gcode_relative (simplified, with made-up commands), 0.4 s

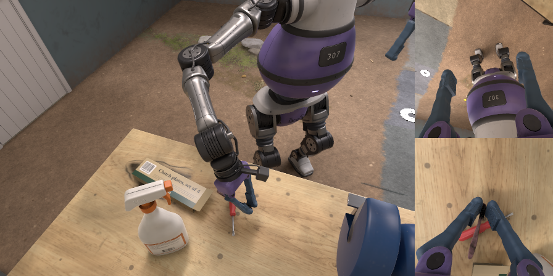R 600 -548 59, 38 26 -89, 54 -84 -1, 7. L 444 -24 282, 0 0 -100, 0 -100 0, 100. Camera 872 -696 666, -65 15 -74, 31 95 -9

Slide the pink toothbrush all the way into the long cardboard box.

T1 G91 G1 X16.9 Y-31.9 Z-12.9 A0.0 B-0.4 C-1.2 S4.7
